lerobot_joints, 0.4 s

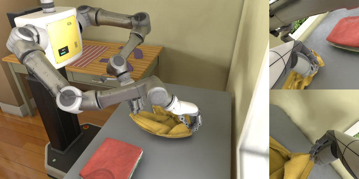R joints 54 25 -31 66 43 -56 5, 864 -164 112, 16 7 -98, 88 43 18, 0, tips 18 46 133, 25 59 135, 6 58 135, -11 54 131. L joints 87 20 -98 102 36 -63 97, 605 -162 114, 8 -3 -100, -91 41 -8, 0, tips 18 -48 132, 25 -61 135, 7 -60 134, -11 -57 132. Torso joints 705. Base. Camera 964 -834 700, -39 76 -53, 90 43 -5
{"right_j1.pos": 54.1, "right_j2.pos": 24.9, "right_j3.pos": -30.8, "right_j4.pos": 65.9, "right_j5.pos": 42.6, "right_j6.pos": -55.6, "right_j7.pos": 5.3, "right_grip.pos": 0, "right_thumb_x.pos": 17.9, "right_thumb_y.pos": 45.7, "right_thumb_z.pos": 132.9, "right_index_x.pos": 24.7, "right_index_y.pos": 59.0, "right_index_z.pos": 135.0, "right_middle_x.pos": 6.5, "right_middle_y.pos": 58.0, "right_middle_z.pos": 134.5, "right_ring_x.pos": -11.0, "right_ring_y.pos": 53.8, "right_ring_z.pos": 131.2, "left_j1.pos": 87.1, "left_j2.pos": 20.5, "left_j3.pos": -98.0, "left_j4.pos": 102.3, "left_j5.pos": 35.7, "left_j6.pos": -63.4, "left_j7.pos": 97.1, "left_grip.pos": 0, "left_thumb_x.pos": 18.2, "left_thumb_y.pos": -47.7, "left_thumb_z.pos": 132.3, "left_index_x.pos": 24.6, "left_index_y.pos": -61.2, "left_index_z.pos": 135.0, "left_middle_x.pos": 6.5, "left_middle_y.pos": -59.7, "left_middle_z.pos": 134.0, "left_ring_x.pos": -11.2, "left_ring_y.pos": -56.8, "left_ring_z.pos": 131.5, "t1.pos": 704.8, "forward.pos": 0.0, "left.pos": 0.0, "turn_left.pos": 0.0}

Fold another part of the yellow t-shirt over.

{"right_j1.pos": 54.1, "right_j2.pos": 24.6, "right_j3.pos": -30.8, "right_j4.pos": 66.3, "right_j5.pos": 41.5, "right_j6.pos": -56.3, "right_j7.pos": 6.8, "right_grip.pos": 0, "right_thumb_x.pos": 18.9, "right_thumb_y.pos": 56.2, "right_thumb_z.pos": 129.3, "right_index_x.pos": 23.2, "right_index_y.pos": 51.3, "right_index_z.pos": 132.1, "right_middle_x.pos": 6.0, "right_middle_y.pos": 56.3, "right_middle_z.pos": 132.9, "right_ring_x.pos": -11.0, "right_ring_y.pos": 53.7, "right_ring_z.pos": 131.2, "left_j1.pos": 86.6, "left_j2.pos": 21.3, "left_j3.pos": -98.0, "left_j4.pos": 104.9, "left_j5.pos": 33.9, "left_j6.pos": -64.3, "left_j7.pos": 98.0, "left_grip.pos": 0, "left_thumb_x.pos": 18.2, "left_thumb_y.pos": -55.3, "left_thumb_z.pos": 129.2, "left_index_x.pos": 23.2, "left_index_y.pos": -54.3, "left_index_z.pos": 132.8, "left_middle_x.pos": 6.4, "left_middle_y.pos": -58.6, "left_middle_z.pos": 133.1, "left_ring_x.pos": -11.2, "left_ring_y.pos": -57.2, "left_ring_z.pos": 131.5, "t1.pos": 704.7, "forward.pos": 0.0, "left.pos": 0.0, "turn_left.pos": 0.0}
